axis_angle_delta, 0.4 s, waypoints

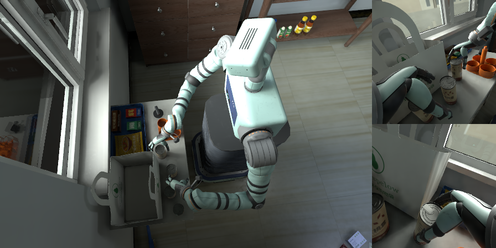R 441 78 101, 0 44 -90, 100 -1 -1, 74, tips 13 -4 104, 18 82 105, 4 82 105. L 359 248 165, -14 -47 -87, -96 27 1, 74, tips 13 4 104, 18 -83 105, 3 -83 105. Base. Camera 341 417 1277, -5 -37 -93, -99 13 0

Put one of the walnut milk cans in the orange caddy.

right position: 0.0 0.0 0.0; gripper: 5.7; thumb: 0.0 0.9 0.0; index: 0.0 -0.8 0.0; middle: 0.0 -0.9 0.0
left gripper: 7.4; thumb: 0.0 0.0 0.0; index: 0.0 0.0 -0.1; middle: 0.0 0.0 0.0
base: 0.0 0.0 0.0
